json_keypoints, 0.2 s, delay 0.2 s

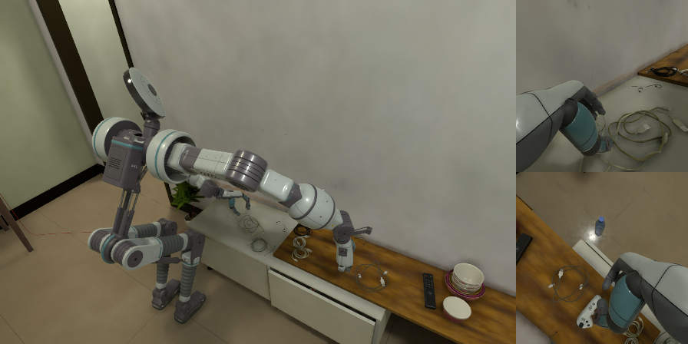R 268 -957 646, 71 5 -70, -69 -11 -71, 11, tips 24 36 134, 26 81 135, 9 54 93. L 469 -239 479, 0 -37 -93, -91 40 -16, 49, tips 21 -23 153, 30 -92 155, 6 -92 155. Camera -727 -1204 1769, 68 47 -56, 52 -85 -9
{"right": {"points": [181.8, -962.3, 729.7, 278.3, -954.7, 657.1, 256.7, -958.3, 634.7], "thumb": [23.9, 35.7, 133.5], "index": [26.0, 80.7, 135.4], "middle": [8.5, 54.3, 92.5]}, "left": {"points": [469.0, -194.1, 590.3, 437.6, -225.4, 473.7, 499.8, -252.5, 484.4], "thumb": [21.2, -23.2, 152.9], "index": [30.0, -92.5, 154.6], "middle": [5.6, -92.2, 154.5]}}

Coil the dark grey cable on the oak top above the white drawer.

{"right": {"points": [181.7, -962.3, 729.7, 278.2, -954.7, 657.0, 256.8, -958.2, 634.9], "thumb": [23.8, 35.8, 133.5], "index": [25.9, 80.7, 135.4]}, "left": {"points": [468.8, -191.8, 595.4, 437.5, -223.1, 478.7, 499.4, -250.1, 489.4], "thumb": [21.3, -23.3, 152.9], "index": [30.0, -92.5, 154.9], "middle": [5.6, -92.3, 154.5]}}
